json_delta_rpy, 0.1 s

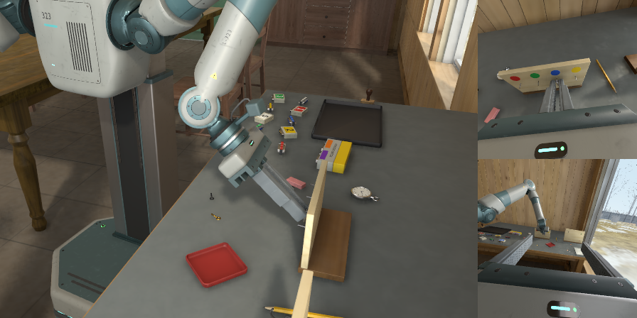R 596 -9 341, -17 98 -7, 99 17 0, 128. L 326 720 78, -11 73 -68, 99 15 0, 9. Camera 950 884 510, -81 -37 -46, -43 90 2

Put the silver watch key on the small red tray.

{"left": {"position": {"x": 0.1, "y": -2.4, "z": 0.8}, "grip": 0.05}}
